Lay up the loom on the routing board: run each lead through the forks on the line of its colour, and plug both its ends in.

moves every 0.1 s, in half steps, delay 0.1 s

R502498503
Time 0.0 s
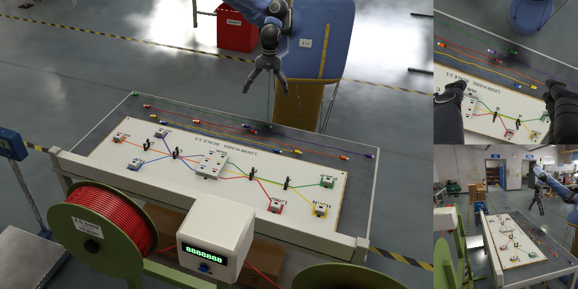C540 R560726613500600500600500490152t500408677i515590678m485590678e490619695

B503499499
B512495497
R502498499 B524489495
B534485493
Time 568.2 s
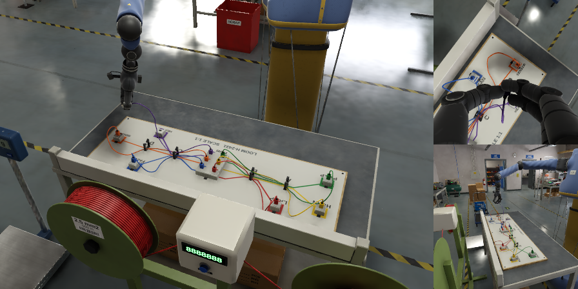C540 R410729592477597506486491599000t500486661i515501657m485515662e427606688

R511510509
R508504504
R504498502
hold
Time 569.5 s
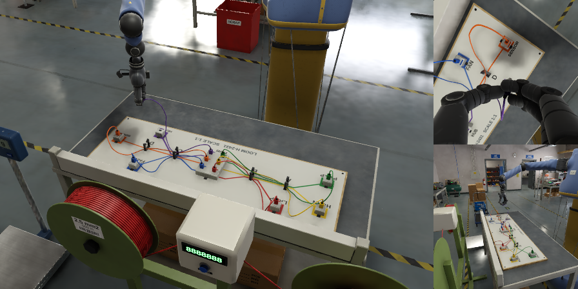C540 R421736609493600504492495600000t500486661i515500657m485514662e424610707

R552538568493516456500t500514492i500496497m500479486
R541546537493518453500t500515491i500495497m500478485
R531554509492518451500t500517490i500494496m500476484
R524560482491518450500
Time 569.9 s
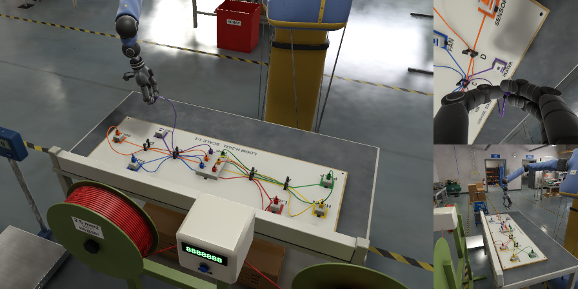C540 R433746623528596497504502600000t500487661i515499656m485515662e423614723

R518562470490520448500e501518440
R512562469492516454500e506528429
R507556473493512466500e509534434
R507550483495510479500
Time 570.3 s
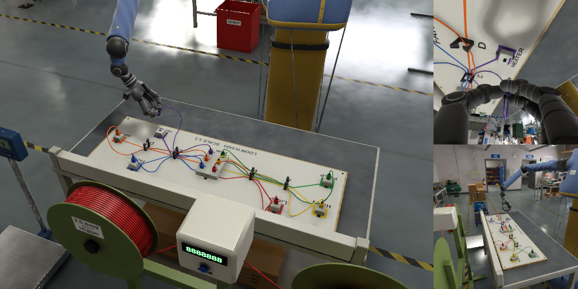C540 R437760617558581488517503598000t500487661i515499656m485515662e424618713

R505538489496506488500
R505526496496504495500
R504516499t500515490i500496497m500477484
R501506502t500516490
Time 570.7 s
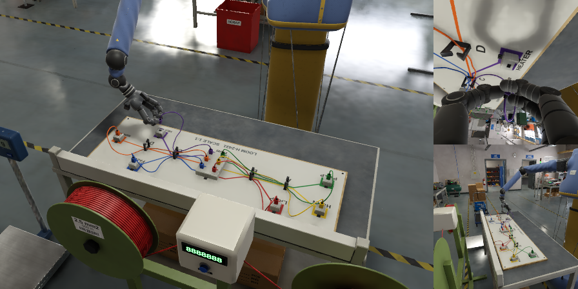C540 R438768615564575484521503598000t500487661i515499656m485515662e425623706

Rt500513492i500498498m500479486
Rt500509495i500501500m500481488
Rt500508496m500483490
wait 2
R501502502
